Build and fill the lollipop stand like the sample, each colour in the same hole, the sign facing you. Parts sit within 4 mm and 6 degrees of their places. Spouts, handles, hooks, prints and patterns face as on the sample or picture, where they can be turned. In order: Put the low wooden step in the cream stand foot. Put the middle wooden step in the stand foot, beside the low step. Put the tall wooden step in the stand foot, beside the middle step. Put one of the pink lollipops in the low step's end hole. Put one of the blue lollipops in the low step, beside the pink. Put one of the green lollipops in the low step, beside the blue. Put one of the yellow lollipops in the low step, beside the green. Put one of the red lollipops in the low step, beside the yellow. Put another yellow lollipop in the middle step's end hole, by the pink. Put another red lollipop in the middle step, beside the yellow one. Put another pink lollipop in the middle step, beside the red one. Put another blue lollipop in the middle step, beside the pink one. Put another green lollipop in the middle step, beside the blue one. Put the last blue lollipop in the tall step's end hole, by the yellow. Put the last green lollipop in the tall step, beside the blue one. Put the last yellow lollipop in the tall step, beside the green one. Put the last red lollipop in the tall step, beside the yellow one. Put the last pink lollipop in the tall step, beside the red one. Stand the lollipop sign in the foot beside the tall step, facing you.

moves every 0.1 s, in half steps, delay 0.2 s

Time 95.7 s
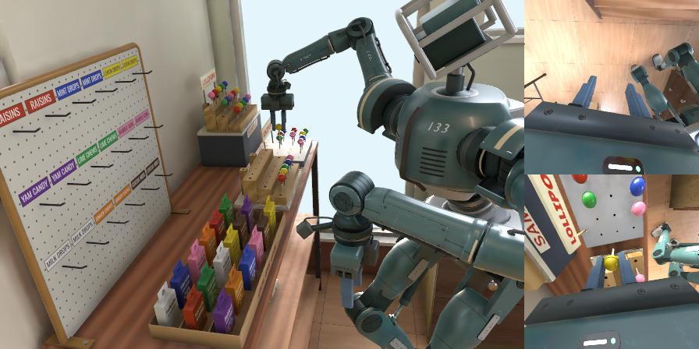C526 R504635610497600501597504476024e576555606 L529644405500600500543500590053e591601364

R485514424
R490516450498502502500
R495512475
hold
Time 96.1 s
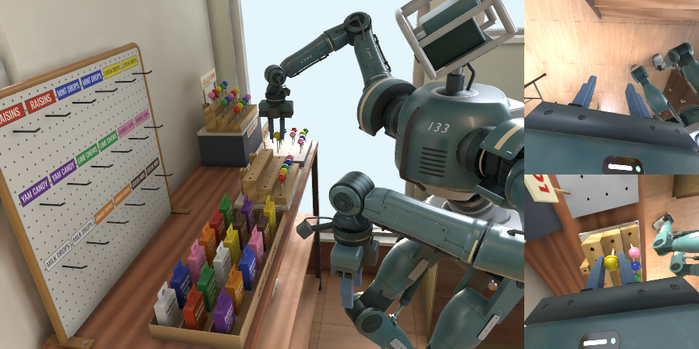C526 R501637591495600501597505476024e571553604 L529644405500600500543500590053e591601364

hold
hold
hold
hold
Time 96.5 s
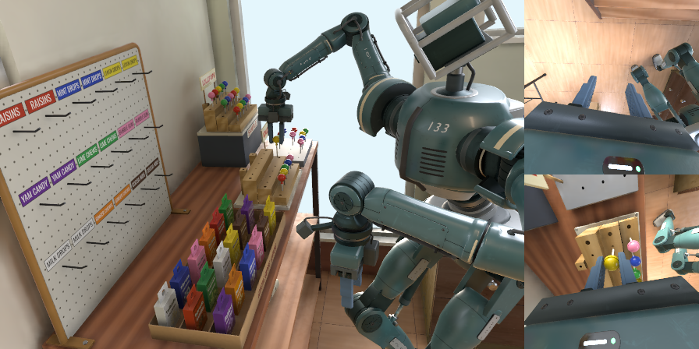C526 R501638590495600500597505475024e571553604 L529644405500600500543500590053e591601364

R500502502
R498506502
R498510502
R500512500
R500510500
R500510500
